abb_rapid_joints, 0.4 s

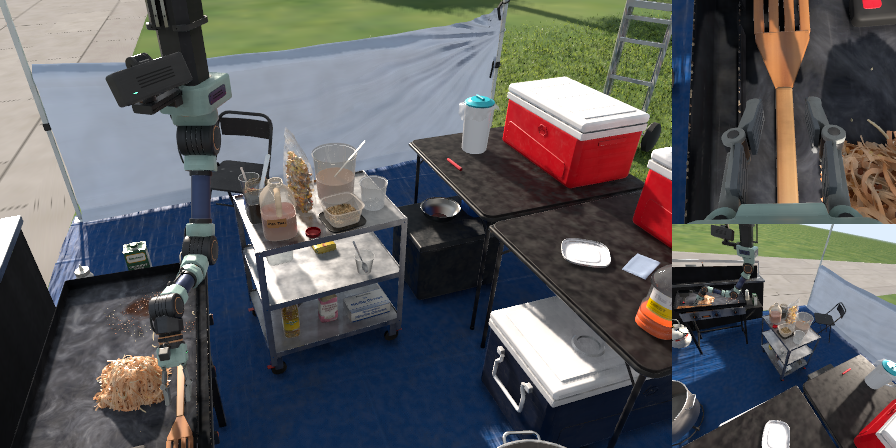R joints -14 24 79 12 -63 162, 602 197 882, 58 34 -74, 51 -86 0, 38. Torso joints 289. Base. Camera 1292 877 1978, -79 -26 -55, -30 95 -3
MoveAbsJ [-14.2,24.2,78.9,12.3,-62.9,162.1], vmax, fine, tool0;
g_MoveTo 38.1;
Set_torso [288.6];
Set_base [0.0,0.0,0.0];

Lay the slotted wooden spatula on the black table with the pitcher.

MoveAbsJ [-14.2,24.8,75.7,12.6,-60.1,161.6], vmax, fine, tool0;
Set_base [0.0,-0.2,0.0];
